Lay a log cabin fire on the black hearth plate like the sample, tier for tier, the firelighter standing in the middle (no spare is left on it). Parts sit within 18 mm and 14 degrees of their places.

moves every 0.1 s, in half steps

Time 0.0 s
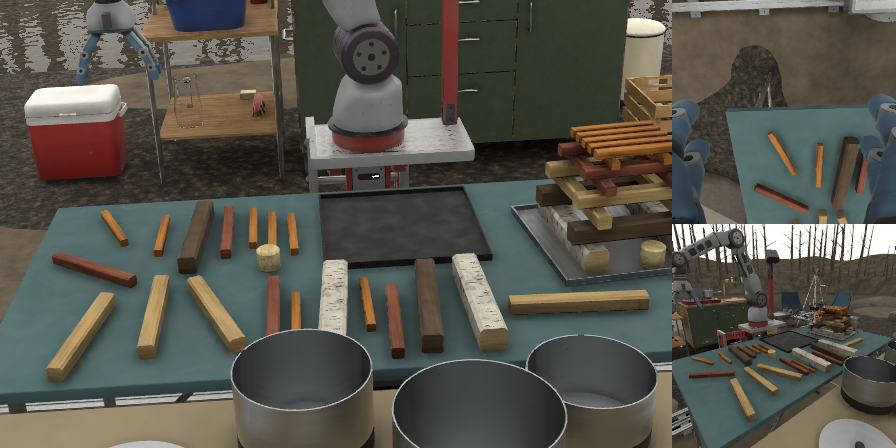C526 R384642725500600501600500503126t518426647i518574647m482574647r482426647e470543738

hold
B500495500
B500483500
B500467500
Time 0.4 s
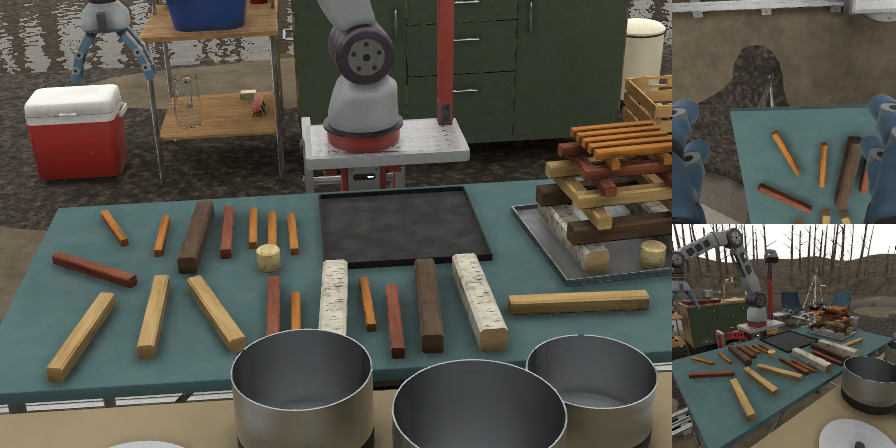C526 R380642725500600501600500503126t518426647i518574647m482574647r482426647e468543738

B500454500
B500446500
B500445500
B500451500
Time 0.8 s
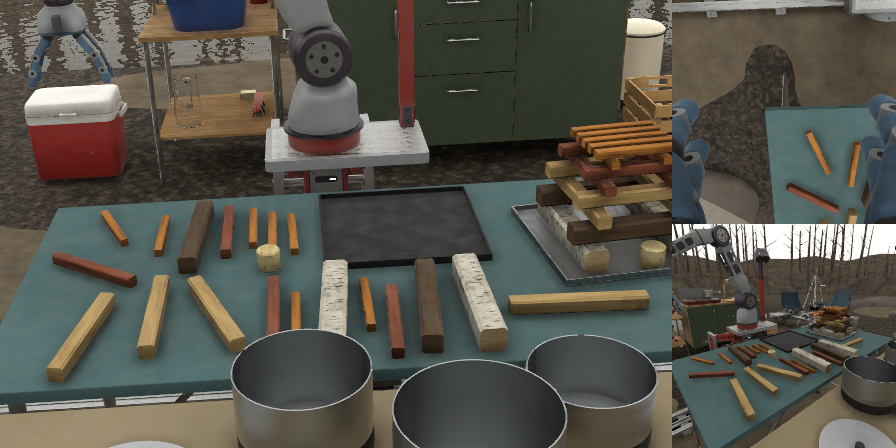C526 R357642724500600501600500503126t518426647i518574647m482574647r482426647e446543738

B500462500
B500477500
hold
hold
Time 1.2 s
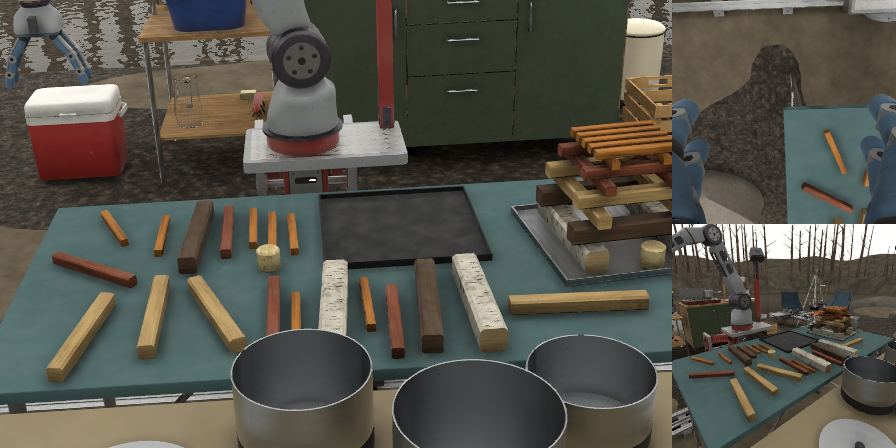C526 R349642724500600501600500503126t518426647i518574647m482574647r482426647e434543737

hold
hold
hold
R527510476500504500500t500501500i500499500m500499500r500501500
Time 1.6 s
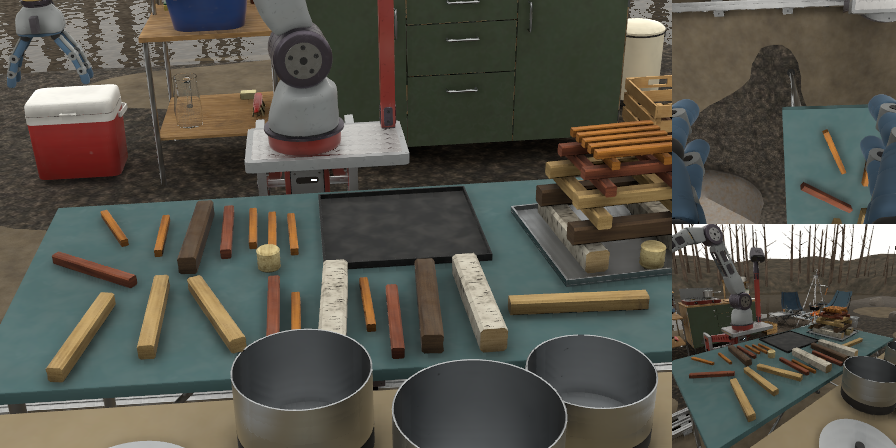C526 R349642724500600501600500503126t518426647i518574647m482574647r482426647e435543737

R555520451500506500500t500504500i500496500m500496500r500504500
R573524435500508500500t500508500i500492500m500492500r500508500
R578526434500508500500t500510500i500490500m500490500r500510500
R580528430500508500500t500510500i500490500m500490500r500510500
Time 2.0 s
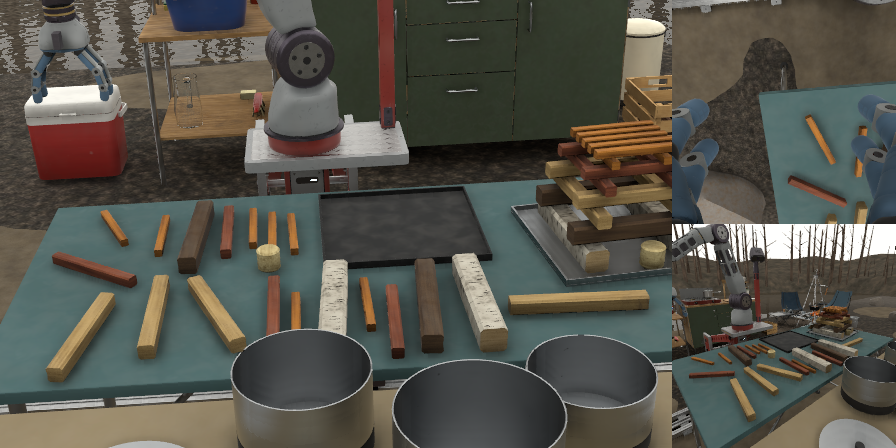C526 R365648710500600501600500497112t518436647i518564647m482564647r482436647e443540734

R580528430498510499500t500508500i500490500m500490500r500510500
R580528430498510499500t500506500i500490500m500490500r500511500
R580528430498508499500t500505500i500489500m500489500r500511500
R580528430498508499500t500506500i500489500m500489500r500511500
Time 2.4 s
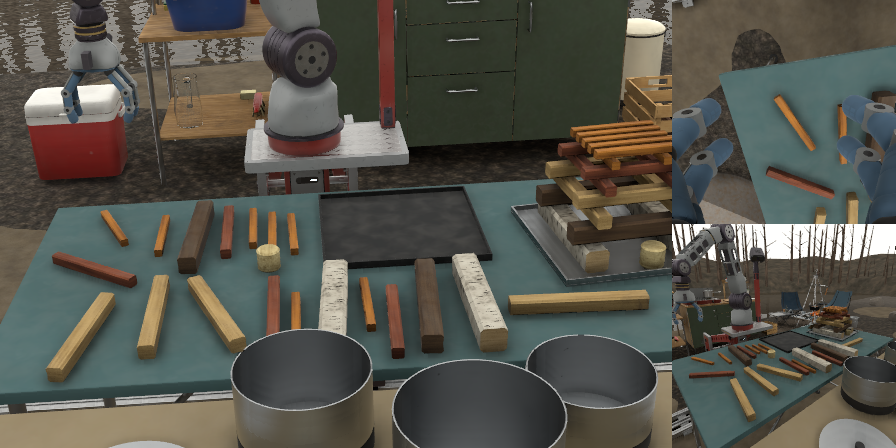C526 R382654695500600501600500490091t518444647i518552647m482552647r482449647e451538731

R578528429498510499500t500507500i500489500m500489500r500511500
R578528429498510499500t500508500i500489500m500489500r500511500
R580528430498508499500t500508500i500489500m500489500r500511500
R579528432498508499500t500508500i500496500m500496500r500505500
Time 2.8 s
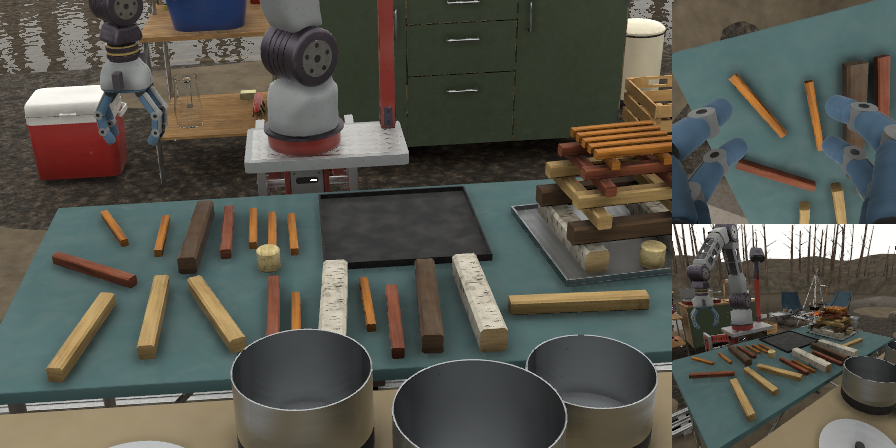C526 R400660680499600501599501484069t518454647i518539647m482539647r482461647e456538727

R579530432498508499500t500508500i500496500m500496500r500504500
R580530430499510497500t500508500
R578530429498510499500t500502500i500492499m500492499r500507499
R577530431500508500500t500511498i500480496m500480496r500520496
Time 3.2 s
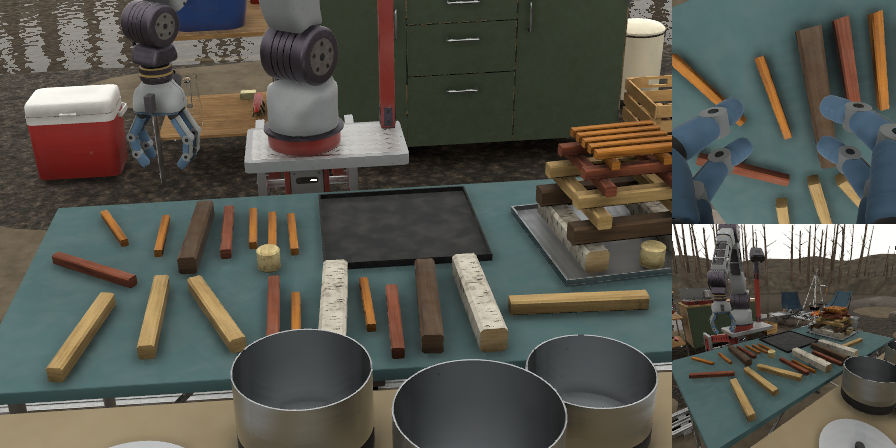C526 R417666665499600501597501477057t518461647i518534647m482534647r482466647e458538721

R579530432500508500500t500502500i500500499m500500499r500499500
R578530429498508499500t500501500i500506501m500506501r500494501
R580532430498510499500
R577534431499510497500t500499500
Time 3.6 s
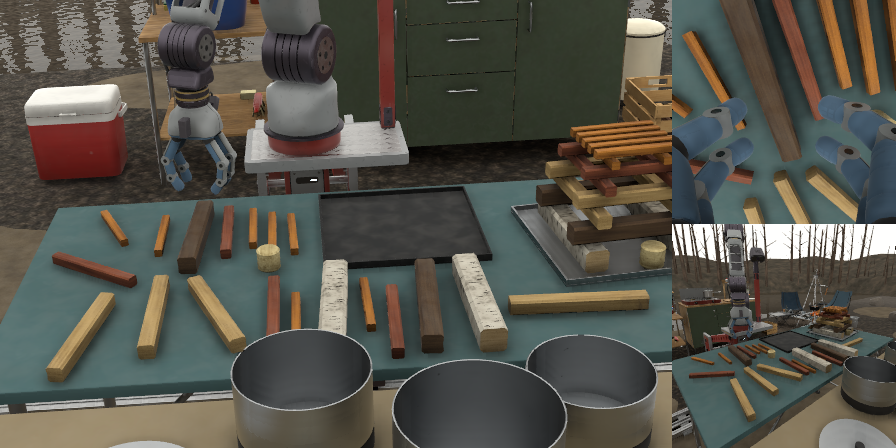C526 R434673650499600501595501470055t518464647i518535647m482535647r482465647e460541710

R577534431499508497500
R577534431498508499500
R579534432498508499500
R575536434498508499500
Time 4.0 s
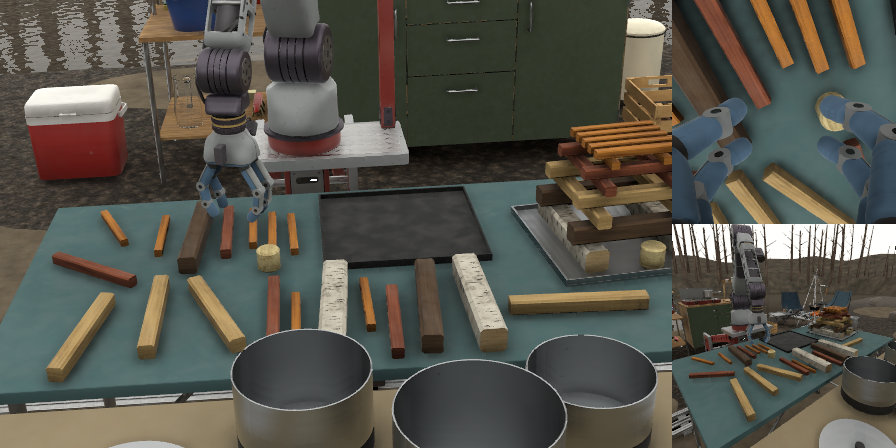C526 R451681635500600501593501464056t518464647i518536647m482536647r482464647e464546697

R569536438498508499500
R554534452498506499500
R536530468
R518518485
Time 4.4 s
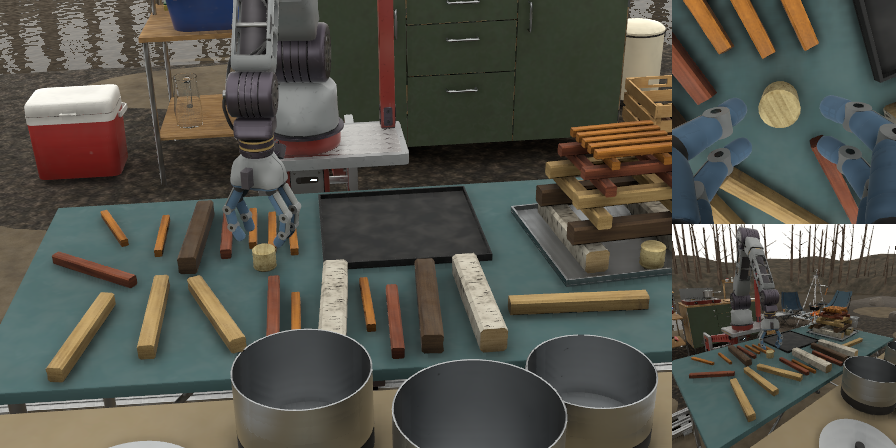C526 R461687626500600500592500461056t518464647i518536647m482536647r482464647e468551686

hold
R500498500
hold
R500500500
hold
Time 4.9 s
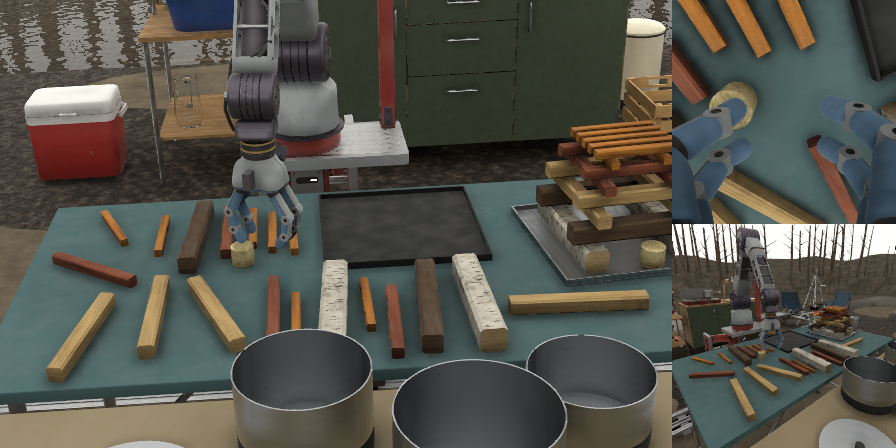C526 R461688626500600500592500461056t518464647i518536647m482536647r482464647e468552686

R484494507t500501500i500498500m500498500r500502500
R457480520t500506499i500492498m500492498r500508498
R442484525t500501500i500498500m500498500r500502500
R452506521t500504499i500494499m500494499r500505499
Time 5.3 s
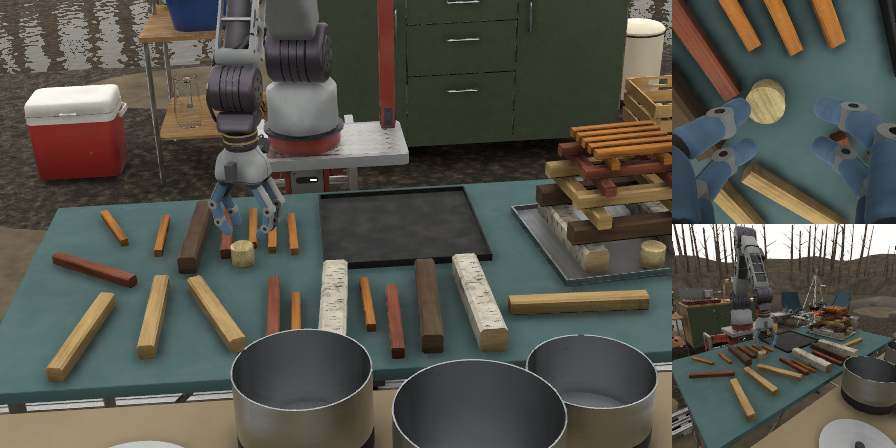C526 R452685630500600500592500461049t518467646i518532646m482532646r482468646e465550689

R470520513t500499501i500502501m500502501r500498501
R485512506
hold
R500500500
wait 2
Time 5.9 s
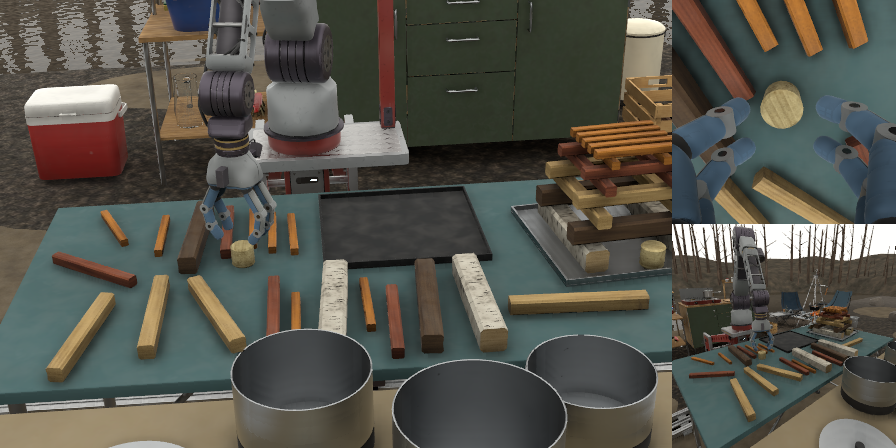C526 R450688631500600500592500461051t518466647i518533647m482533647r482467647e463551688

R503524504500502500500
R503546506
R503548504
R500534500t500503500i500498500m500498500r500502500
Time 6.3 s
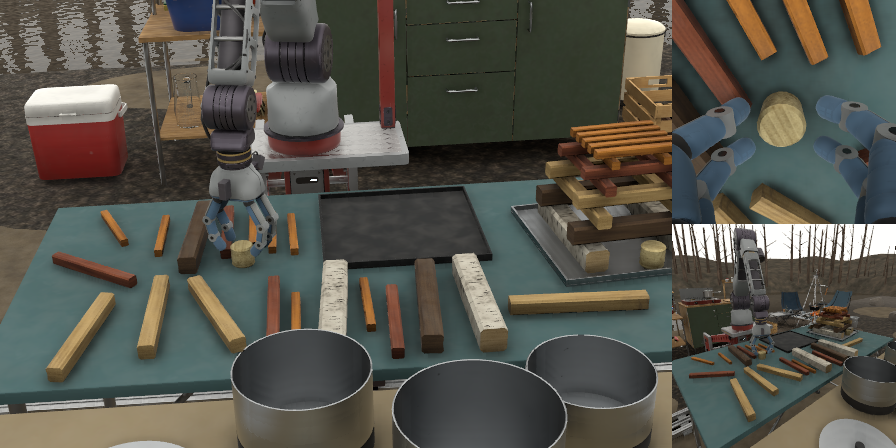C526 R450695632500600500592500460051t518466647i518533647m482533647r482467647e462554684

R500522500t500506500i500494500m500494500r500506500
R500512500t500509500i500491500m500491500r500509500
R500506500t500511500i500489500m500489500r500511500
Rt500506500i500489500m500489500r500511500
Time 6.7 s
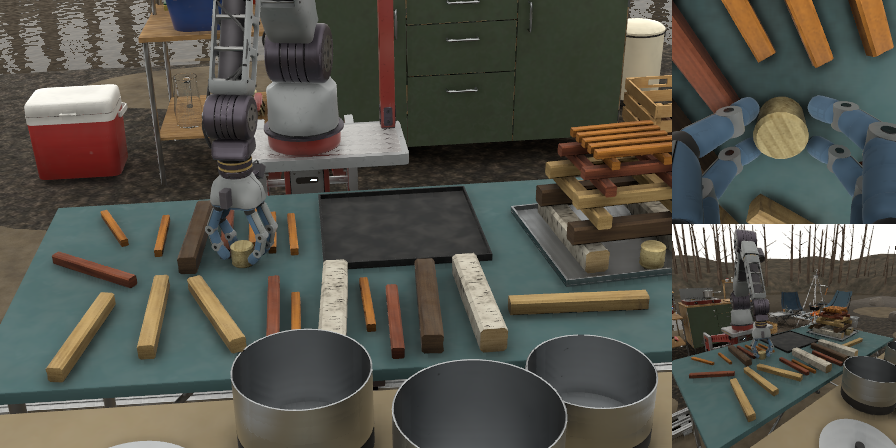C526 R450698632500600500592500460034t518475647i518525647m482525647r482475647e461556681

Rt500506500i500494500m500494500r500506500
Rt500503499i500497499m500497499r500503499
Rt500507498i500493497m500493497r500508497
Rt500510496i500486495m500487495r500514495
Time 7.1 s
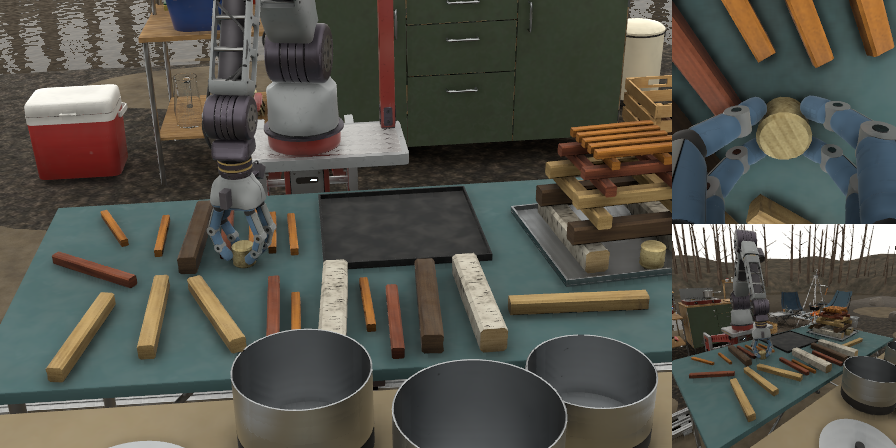C526 R450698632500600500592500460025t518480647i518520647m482520647r482480647e461556681

R502496501t500507497i500489496m500490496r500510496
R511472504
R528450511
R558454523
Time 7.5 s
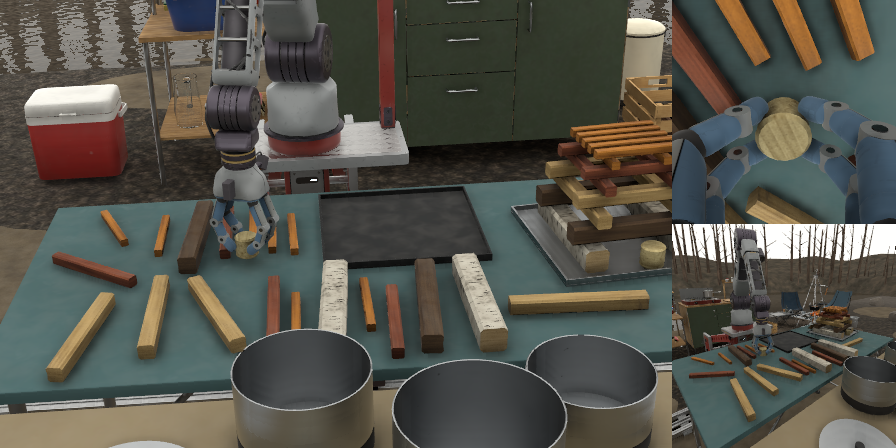C526 R453693633500600500592500460022t519481646i518519646m482518646r482481646e464552686

R586474534i500491497
R600486538
R600490538
R600494538t499508498i500490497m500491497r500510497
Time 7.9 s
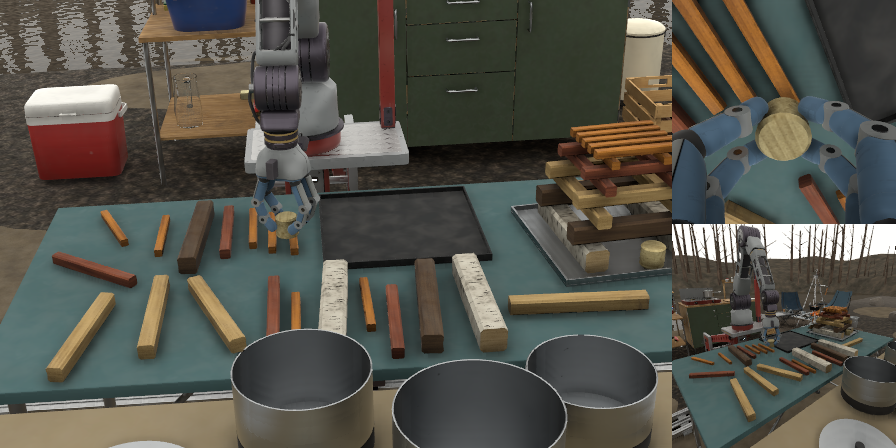C526 R473688640499600500592500460022t519481646i518519646m482518646r482481646e474547693

R602496539t499509497i500488495m500489496r500512496
R601500540t499510497i500486495m500488496r500513496
R601500540
R600502538i500487496
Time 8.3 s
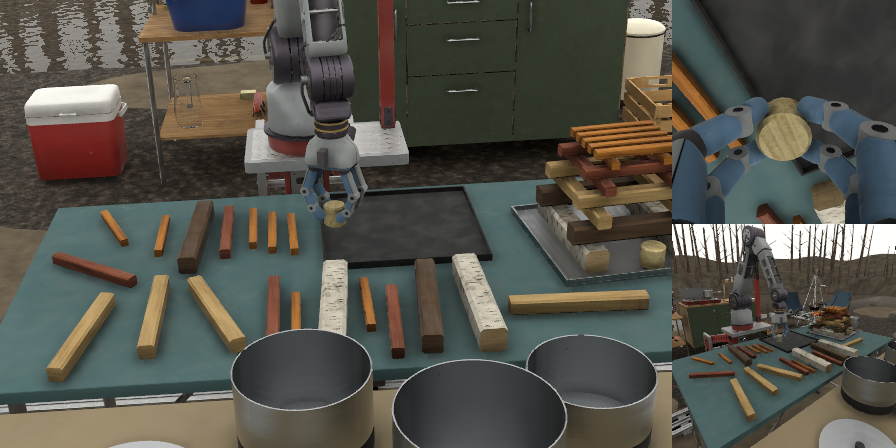C526 R495688649499600500592500460021t519481646i518518646m482518646r482481646e485545698

R599504539
R598508538
R592512536
R574520528
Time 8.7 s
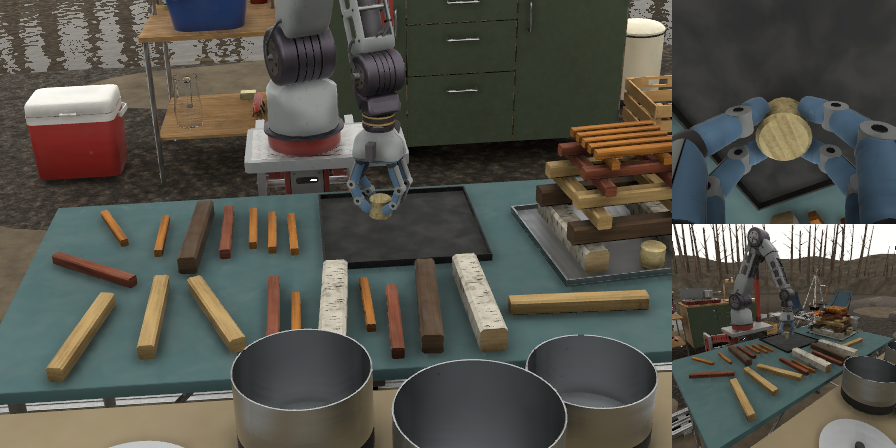C526 R515690657499600500592501460021t519482646i518519646m482518646r482481646e496545701

R551522519
R525514509
R507504504t500506498i500492497m500492498r500508497
hold
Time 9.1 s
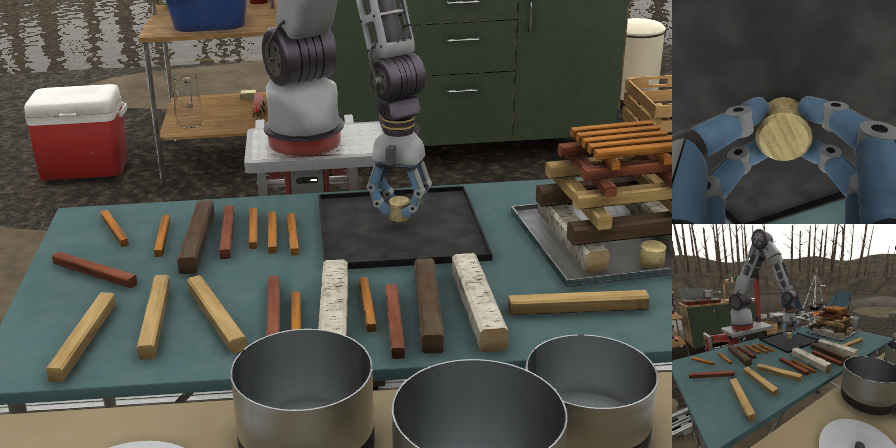C526 R522693660500600500592500460021t519481646i518519646m482519646r482481646e500547700

Ri500491497
R500502500t499506498
R500514500
R501526503t499505498i500493498m500494498r500506498
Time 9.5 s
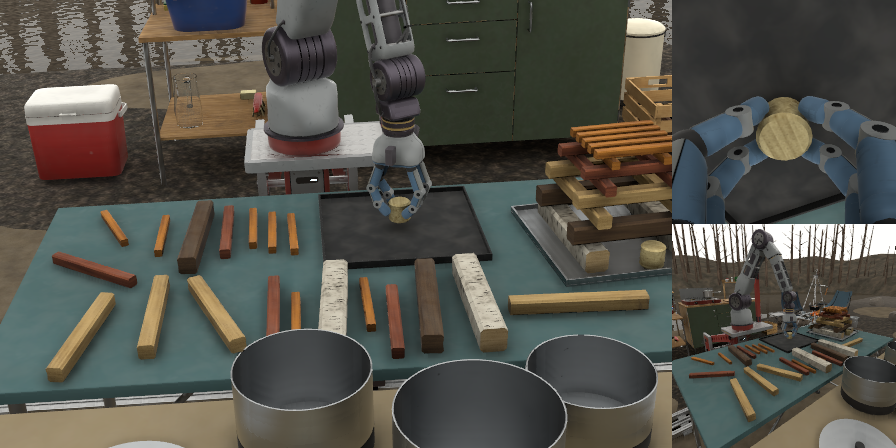C526 R522694660500600500592500460022t519481646i518519646m482519646r482481646e501548699

R501524503t500502499i500497499m500498499r500502499
R501516503t501500500i500501500m500501500r500499500
R500508500t500499500
Rt500499500i500501500m500501500r500499500
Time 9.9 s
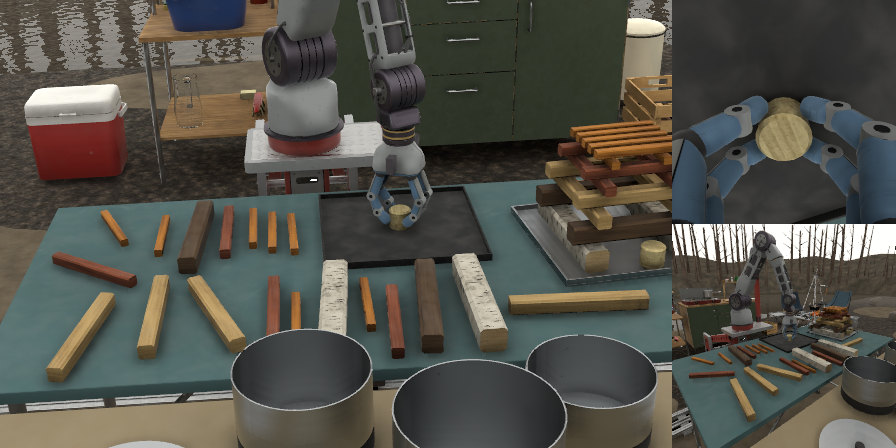C526 R522698660500600500592500460025t520480646i518521646m482520646r482480646e502549696

Rt500499500i500501500m500501500
Rt500497500i500503500m500503500r500497500
Rt499492500i500507500m500507500r500492500
Rt499489500i500511500m500510500r500488500
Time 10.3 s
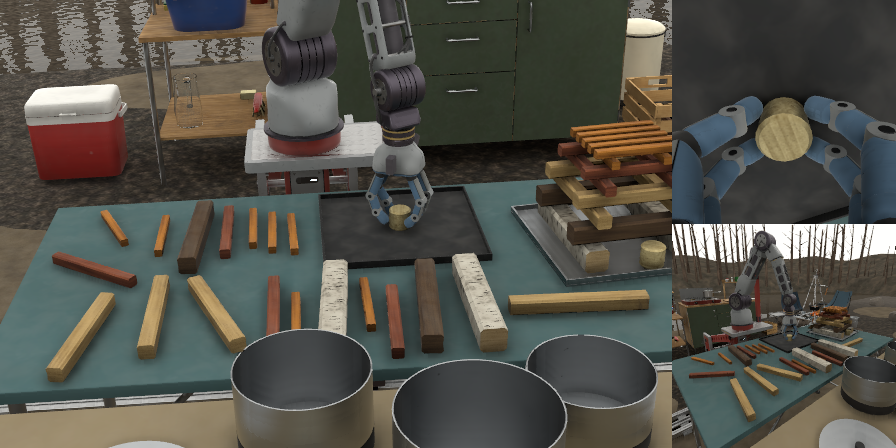C526 R522698660500600500592500460035t519475646i518525646m482525646r482475646e502549696

Rt499492500i500508500r500492500
Ri500504500
hold
R497476496
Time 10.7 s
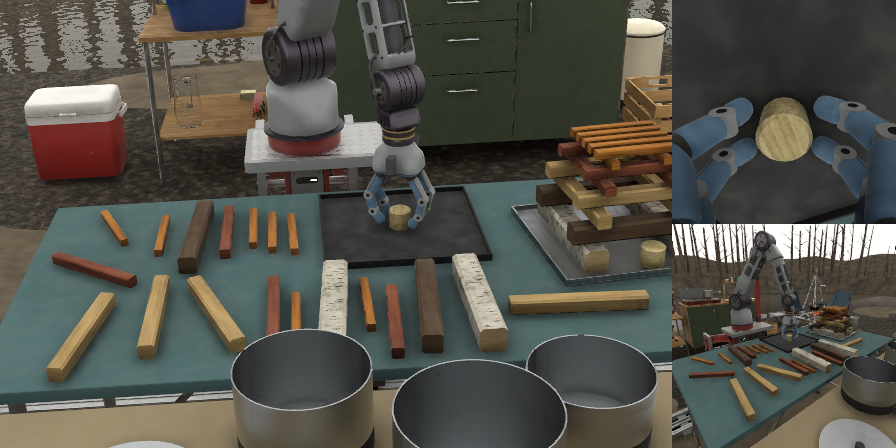C526 R522697660500600500592500460046t518469646i518531646m482531646r482469646e502549696

R496442491500498500500t500499500i500501500m500501500r500499500
R485432464500494500500t500495500i500505500m500505500r500495500
R474446433500490500500
R463462411500488500500
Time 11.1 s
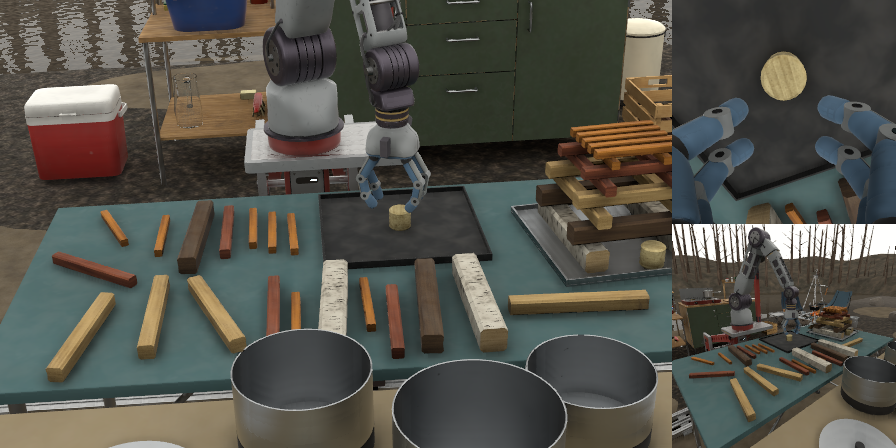C526 R518685650500600500594500465054t518464646i518535646m482535646r482465646e496545701

R460472404500486500500t500499500
R459484401500486500500
R461488402499486502500
R459492401499486502500
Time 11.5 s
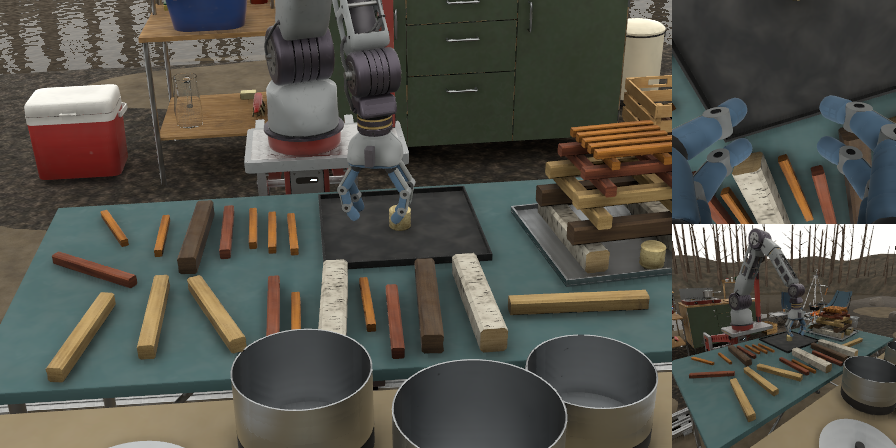C526 R510681629500600500597500475056t518464646i518536646m482536646r482464646e491549693

R459494401500488500500
R460498400500488500500
R462500401499486502500
R459504401499486502500
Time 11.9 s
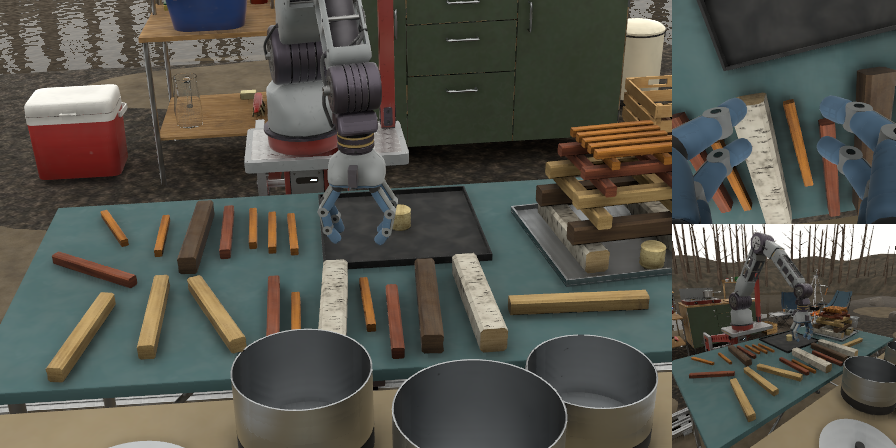C526 R501681608500600501599500485056t518464646i518536646m482536646r482464646e488556680

R459506401498488499500
R460510404498488499500
R462512408497488501500
R469518423499490502500
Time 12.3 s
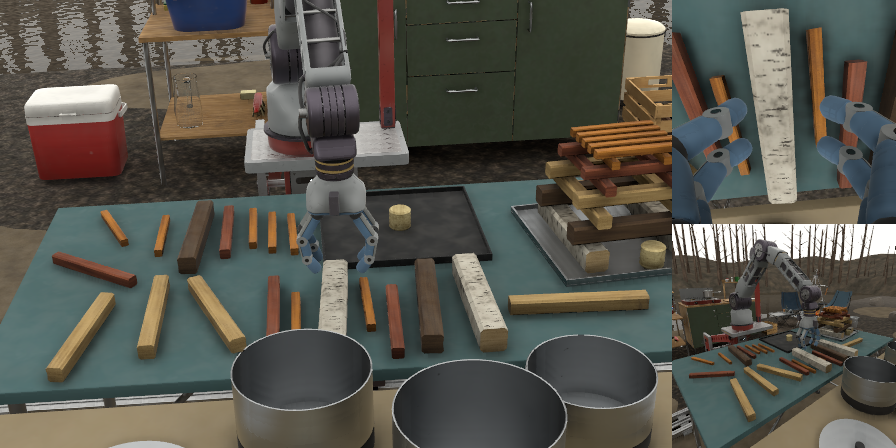C526 R492683587500600500600500494056t518464646i518536646m482536646r482464646e484567667

R478524444500494500500
R488518468
R495508488
hold
hold
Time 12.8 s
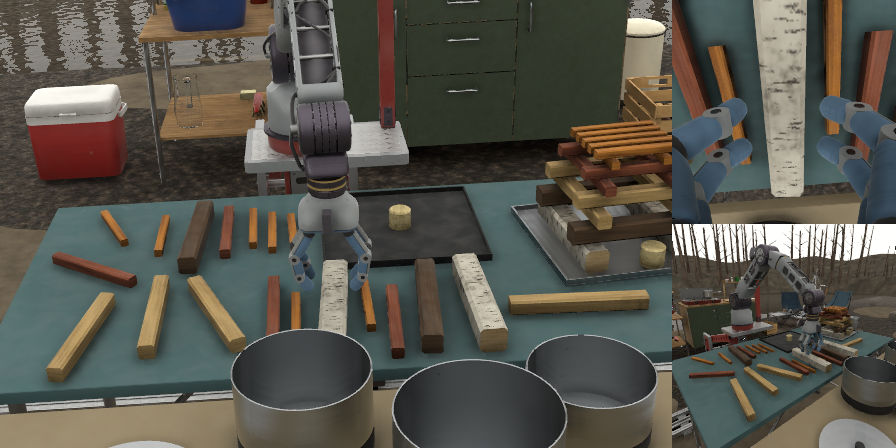C526 R490686582500600500600500496056t518464646i518536646m482536646r482464646e483573661

hold
hold
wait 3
R502524501
R502548501
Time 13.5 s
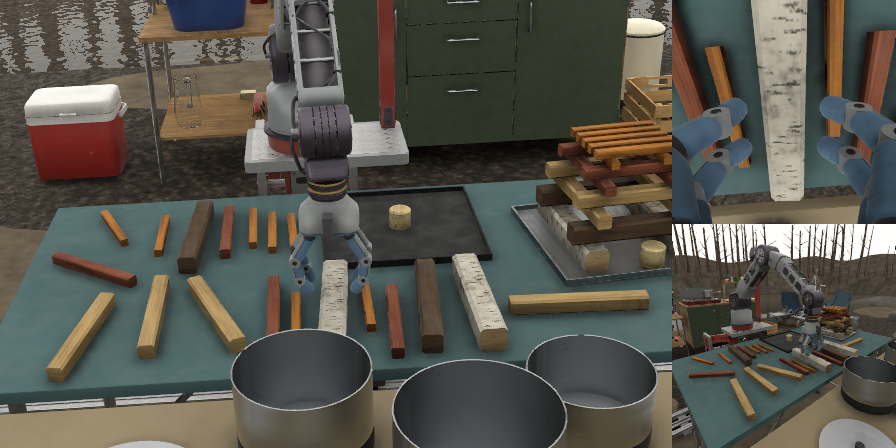C526 R490689582500600500600500496056t518464646i518536646m482536646r482464646e483574661

R502552501500498500500
R501538503t500502500i500498500m500499500r500501500
R500524500t500505500i500495500m500495500r500505500
R500514500t500508500i500492500m500492500r500508500
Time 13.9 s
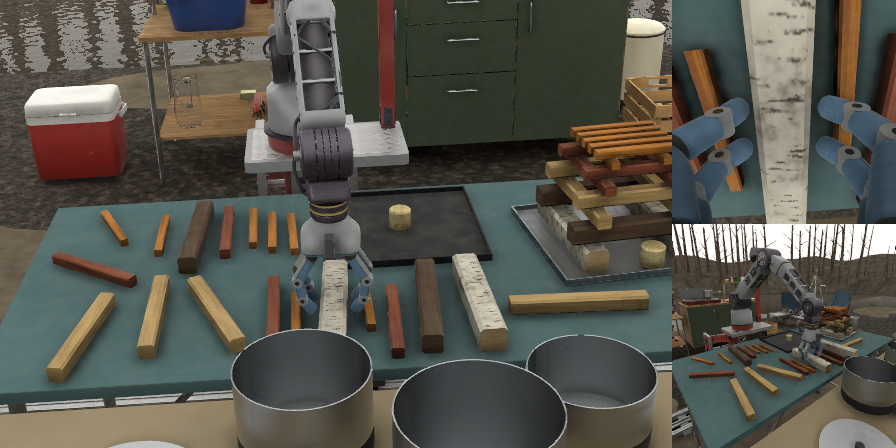C526 R490697582500600500600500497050t518467646i518533646m482534646r482466646e483578658

Rt500505500i500495500m500490500r500510500
Rt500505500i500495500m500495500r500504500
R500500500t500504500i500495500m500496500r500504500
Rt500505499i500492499m500493499r500507499
Rt500511497i500485496m500484496r500516496
Rt500516495i500478493m500477492r500523493
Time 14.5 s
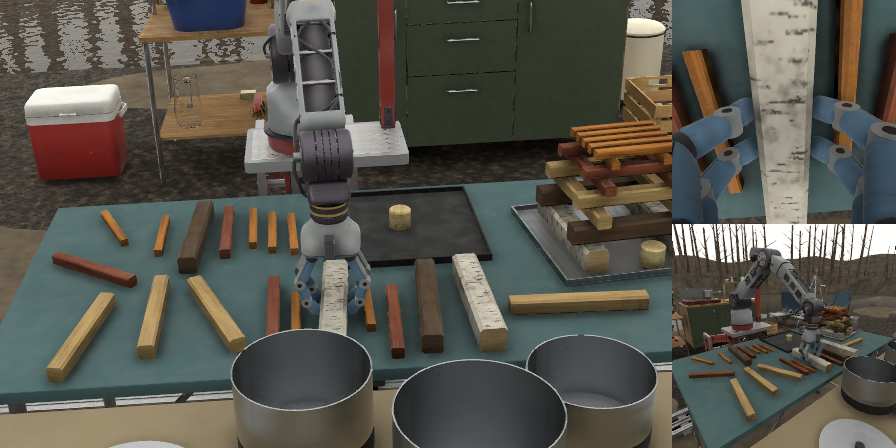C526 R490697582500600500600500497038t518473646i518527646m482527646r482473646e483578658

R501496503i500478492
R502472513
R505448528i500479493
R509452562t500514495r500521493
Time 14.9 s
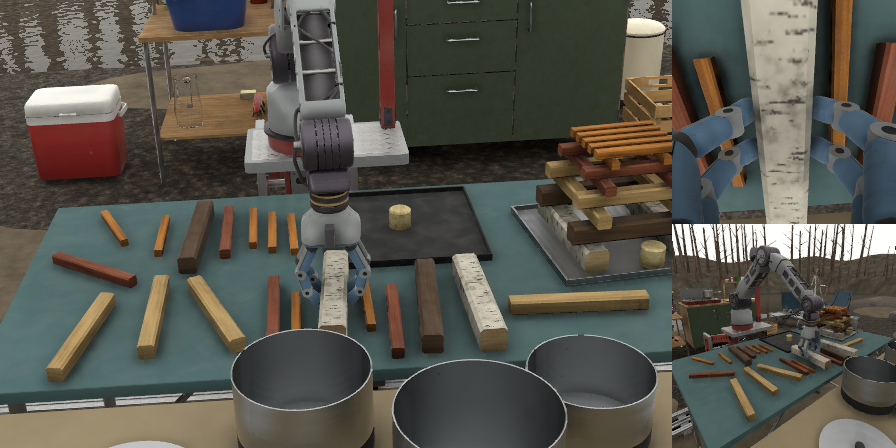C526 R491692585500600500600500496036t518474646i518526646m482526646r482474646e483573661

R513470592500498500500
R514482606500496500500
R515488609
R515494609502498501500
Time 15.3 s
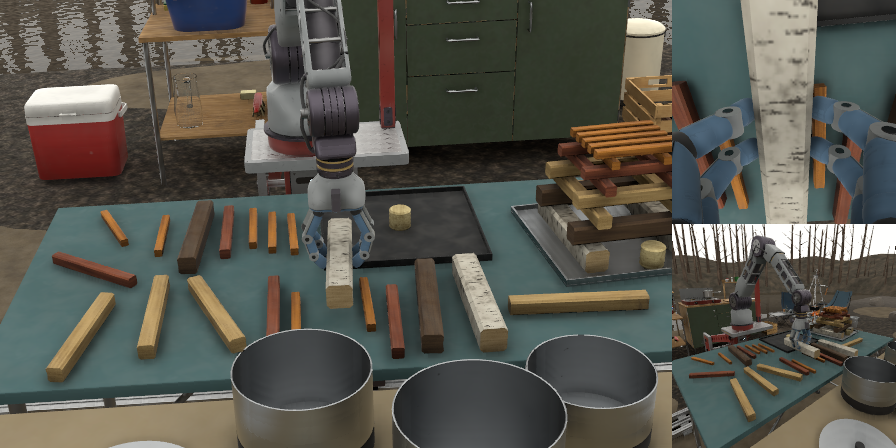C526 R494687606500600499600500498036t518474646i518526646m482526646r482474646e485560675

R517494608502498501500
R516498607502496501500
R515498609
R515500609501498498500
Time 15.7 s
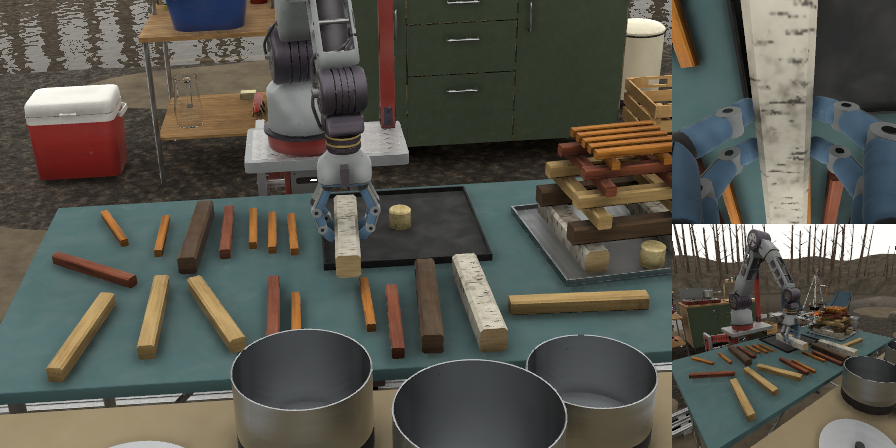C526 R497687630500600500600500500036t518474646i518526646m482526646r482474646e486551688

R516502607501498498500
R515508605500496500500
R513512599
R511516579
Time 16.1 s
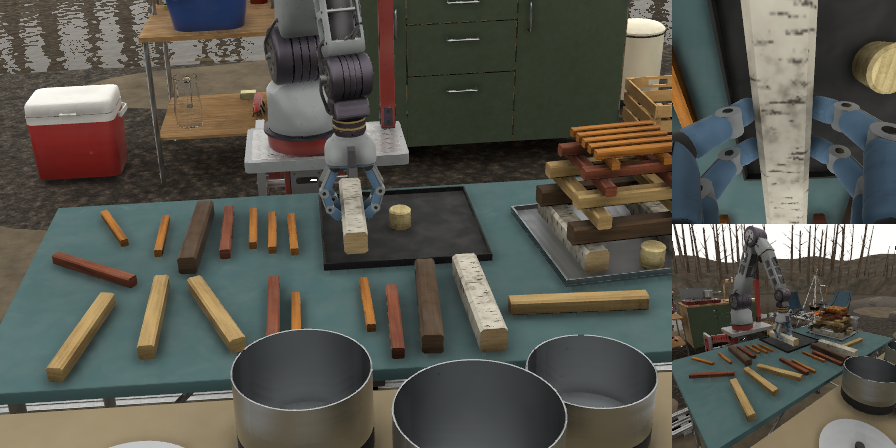C526 R500689652500600499600500503036t518474646i518526646m482526646r482474646e488545699

R507518554
R503512527
R501504510
hold
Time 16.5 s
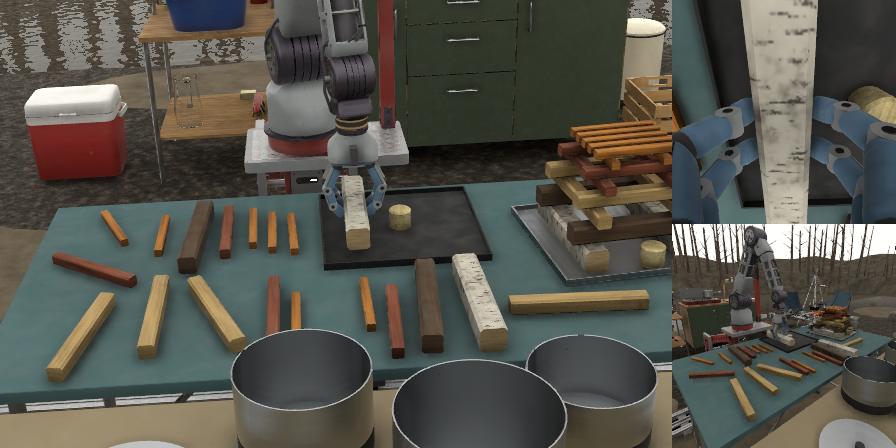C526 R501692660500600499600500503036t518474646i518526646m482526646r482474646e489544701

hold
R498512499502498501500
R497524501t500511497i500484495m500483495r500517495
R500524500500498500500t500504499i500495499m500494499r500506499
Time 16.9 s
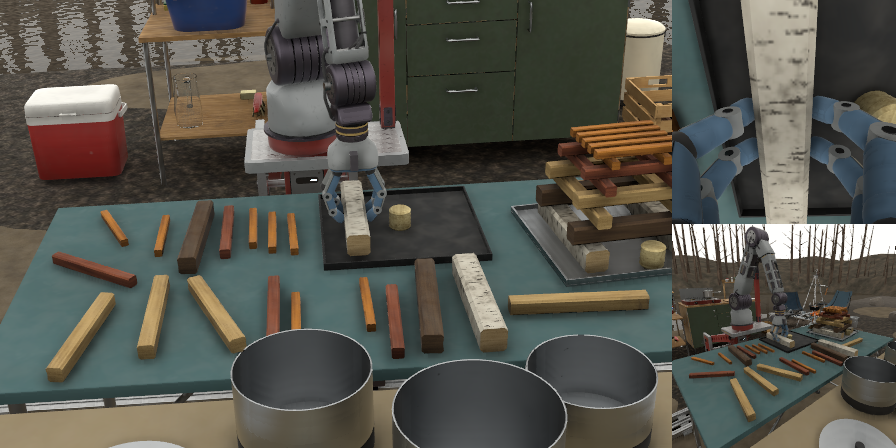C526 R501695660500600500600500503037t518474646i518526646m482526646r482474646e490546698

R499514502t500499500i500501500m500501500r500499500
R500506500
Rt500499500r500499500
Rt500499500i500501500m500501500
Rt500497500i500503500m500503500r500498500
Rt500494500i500506500m500506500r500494500
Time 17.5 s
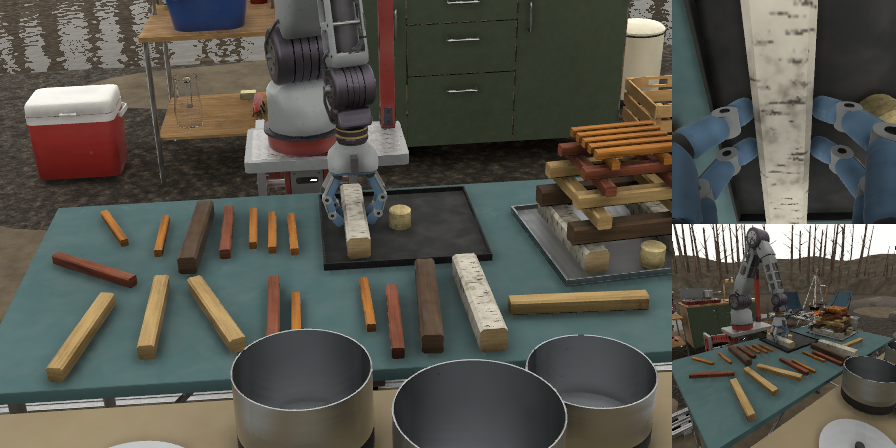C526 R501696660500600500600500504042t518471646i518529646m482529646r482471646e490547696

Rt500495500
Rr500496500
R500494500
R504464493
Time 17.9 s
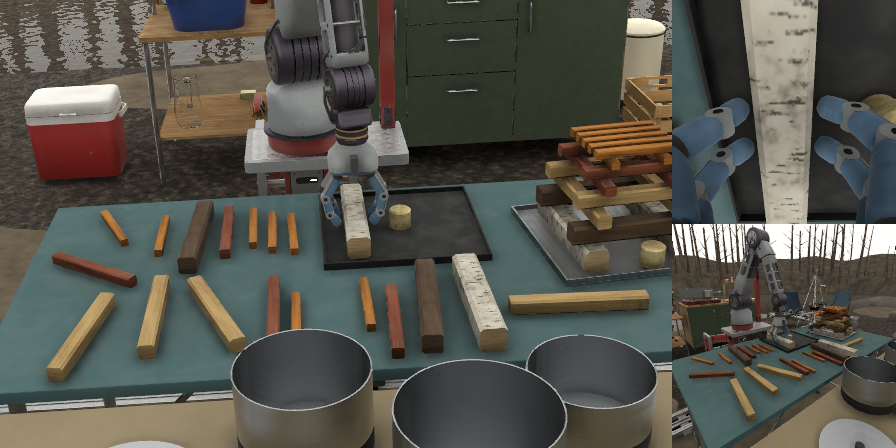C526 R501696660500600500600500504052t518466646i518534646m482534646r482466646e490546696

R511434481t500498500i500502500m500502500r500498500
R529434452
R546452425
R557468410
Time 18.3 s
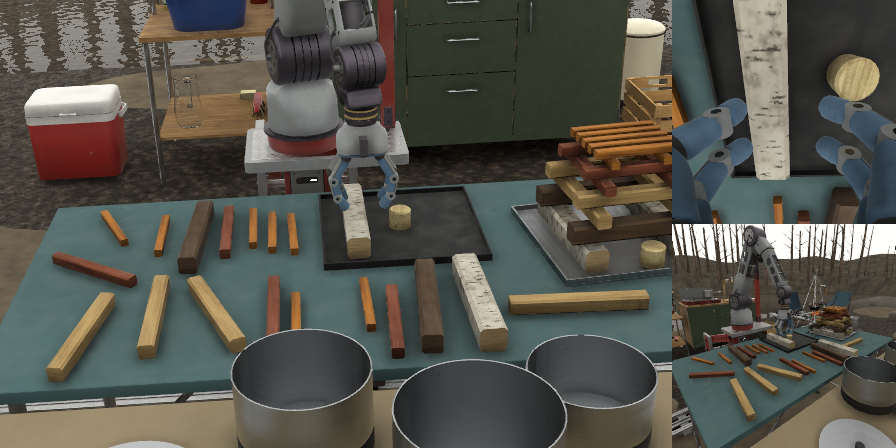C526 R507684650500600500600500504055t518464646i518535646m482535646r482465646e490544702

R559476407
R558486404
R558490404
R559494402
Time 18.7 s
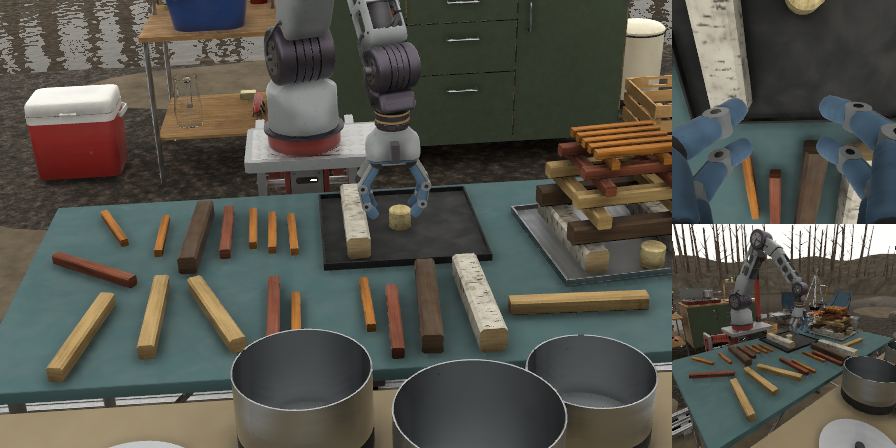C526 R519680630499600500600501504055t518464646i518535646m482535646r482465646e496550692

R559496402
R559498402498498499500
R560500405
R560504405
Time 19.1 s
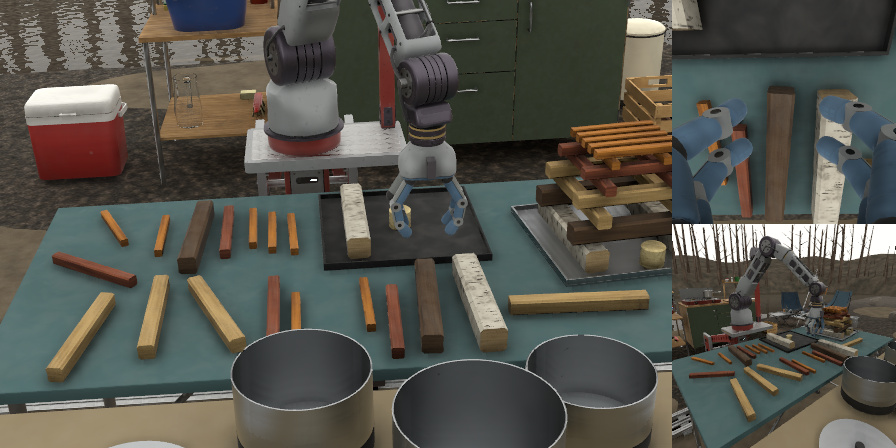C526 R532679609499600500600501505055t518464646i518535646m482535646r482465646e503560679

R558506404
R558510404
R555514409
R544522429
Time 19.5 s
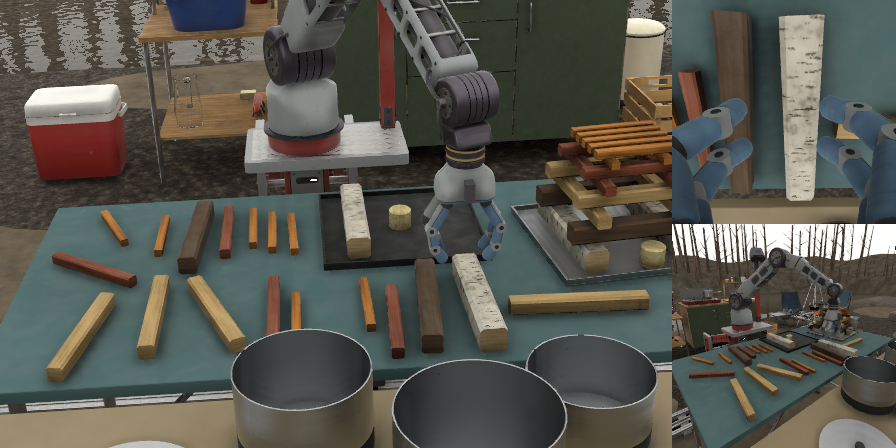C526 R545681589499600500600501505055t518464646i518535646m482535646r482465646e510576666

R529522452
R514514476
R505506491
hold
